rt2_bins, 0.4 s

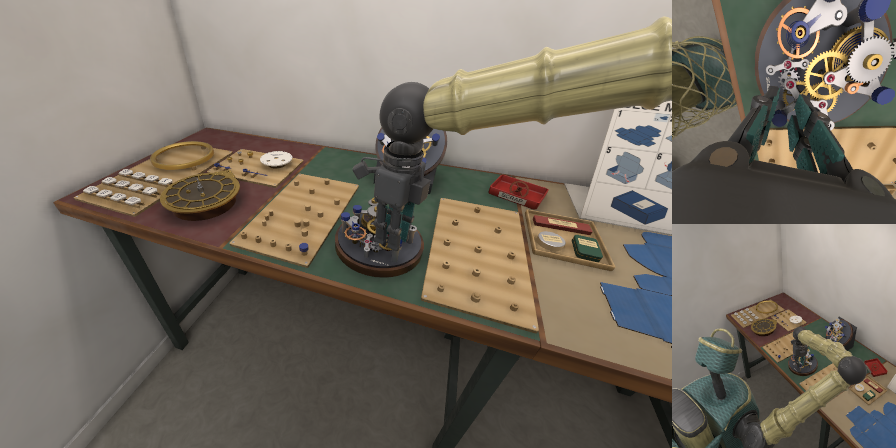R 601 -17 80, -1 -1 -100, 87 -49 -1, 23. Base. Camera 134 14 454, 78 14 -61, 17 -99 0

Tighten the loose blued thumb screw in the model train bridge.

0 113 121 128 128 128 128 204 128 128 128
